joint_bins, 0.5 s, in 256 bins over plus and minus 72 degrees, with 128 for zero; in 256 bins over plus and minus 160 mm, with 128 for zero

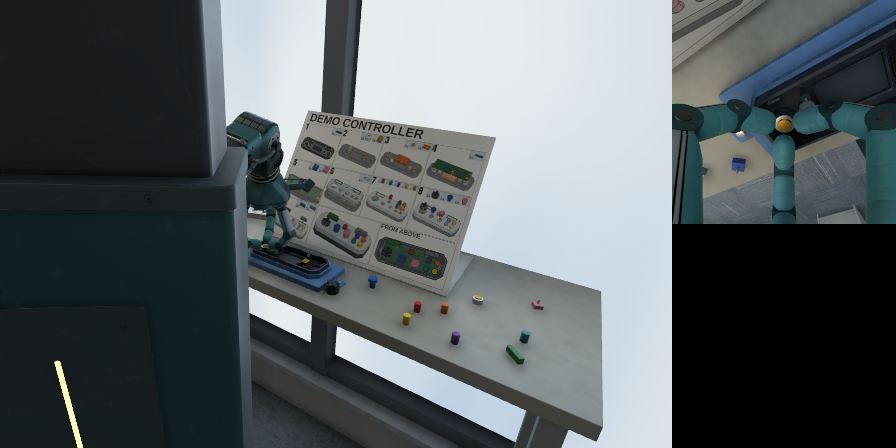R joints 33 -16 124 15 -71 157, 316 -121 24, 0 0 -100, -98 18 0, 17, tips 0 -17 136, 15 9 136, -14 8 137. Torso joints 660. Base. Camera -400 -141 376, 91 -15 -38, -14 -99 6

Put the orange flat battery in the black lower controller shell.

128 128 131 128 125 129 33 128 128 128 128 128 128 127 129 128 128 128 128 128
